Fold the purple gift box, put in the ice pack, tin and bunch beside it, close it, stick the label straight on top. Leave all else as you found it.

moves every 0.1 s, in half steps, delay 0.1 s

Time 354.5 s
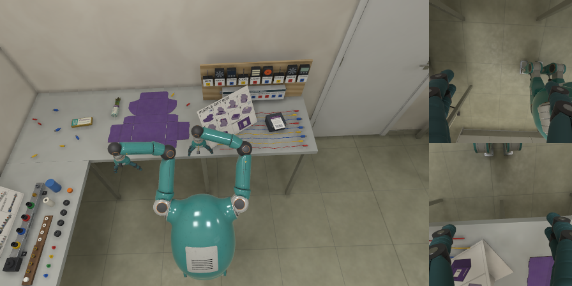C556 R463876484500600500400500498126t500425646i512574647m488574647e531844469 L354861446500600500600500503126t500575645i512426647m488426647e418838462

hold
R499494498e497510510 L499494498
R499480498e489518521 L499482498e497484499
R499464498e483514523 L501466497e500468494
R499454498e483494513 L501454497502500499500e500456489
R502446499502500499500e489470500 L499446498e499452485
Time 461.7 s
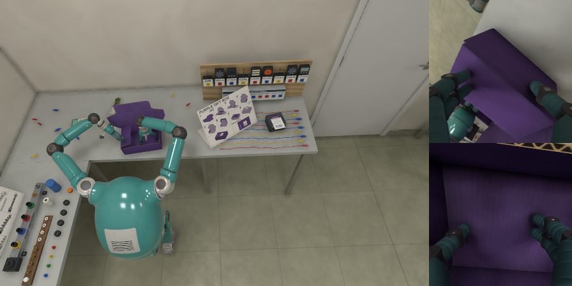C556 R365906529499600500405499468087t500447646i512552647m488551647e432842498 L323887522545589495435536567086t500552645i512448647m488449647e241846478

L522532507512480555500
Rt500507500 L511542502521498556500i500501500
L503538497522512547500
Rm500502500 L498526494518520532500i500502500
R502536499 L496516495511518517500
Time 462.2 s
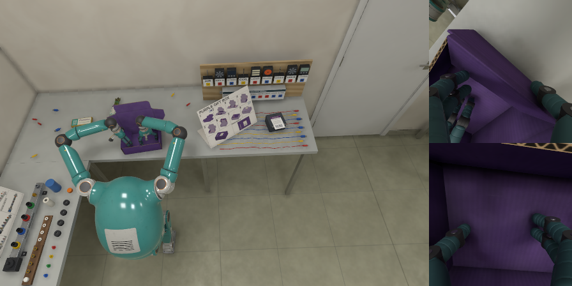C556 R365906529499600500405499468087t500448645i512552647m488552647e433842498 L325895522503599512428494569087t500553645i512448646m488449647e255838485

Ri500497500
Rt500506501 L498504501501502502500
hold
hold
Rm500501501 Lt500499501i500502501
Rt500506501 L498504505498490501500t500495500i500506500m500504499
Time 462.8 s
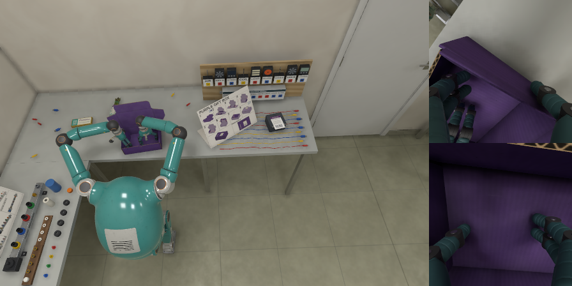C556 R365906529500600499405499468088t500447645i512552646m488552646e432842498 L325896522500599514430490571086t500552645i512450646m488449647e256838486

Ri500496501 L495504504496478500500t500495500i500505500m500504500
L496504500495472498500t500496500m500505500
L496504495497472497500t500497500i500505500m500505499
L497504492497472499500i500500501m500505497e502490495
L499504492495472498500t500498500i500499500m500505495e502488495
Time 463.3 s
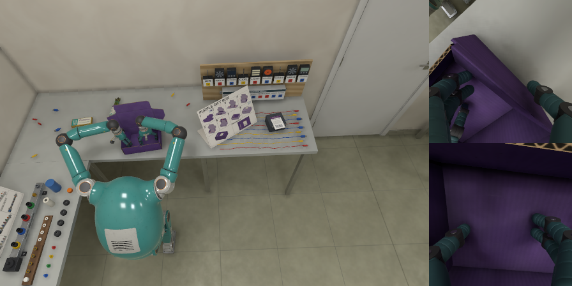C556 R365906529499600499405499468088t500447645i512552646m488552646e432842498 L324896520499599511416493555075t500547645i512453646m488456646e256837485

L499504492495472493500t500498499m500505493e493496494
L497506492497472491500t500497498m500505493
L499508492496472489500t500496495m500505493
Ri500496501m500501501 L501508491495472487500t500495493m500505493
L502506493495474487500t500495493m500504493
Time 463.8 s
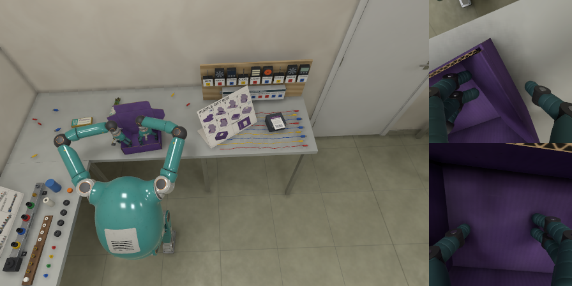C556 R365906529499600499405499468088t500447645i512552647m488552646e432842498 L324897517505600508405502530067t500542642i512451646m488465636e253837483

L500506494495474487500t500496494m500504495
L502506495493472488500t500497496m500504498
L502508495493472488500t500498497m500505500
Ri500496501 L505510496493474488500m500505500
L505514496493474488500t500499497m500499500
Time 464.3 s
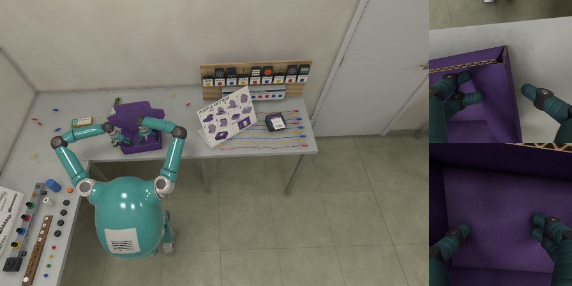C556 R365906529499600499405499468088t500447645i512552647m488552647e432842498 L325898515515599506401515504058t500536634i512451646m488471631e248839481

L502514495491474486500t500498497m500498500
L499514496491476486500t500498497m500498500
L495514498495486487500t500498498
Ri500495501 L494514500498494490500
L494510502501498491500t500499499m500501500
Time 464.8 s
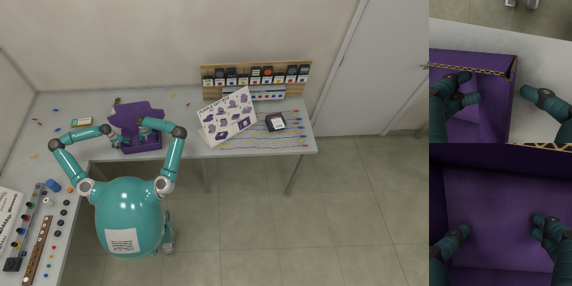C556 R365906529499600499405499468088t500447645i512552647m488552647e432842498 L325901513527596504405527484056t500533630i512451646m488468631e243842478

L495508504502500489500m500501500
Ri500495500 L495506504500502489500t500499504i500506500m500503499
Rm500500501 L492504503500500489500t500493503i500514500m500509498
L492504503500500489500t500485498i500521498m500514495
L492502503503500490500t500484495i500520498m500516494
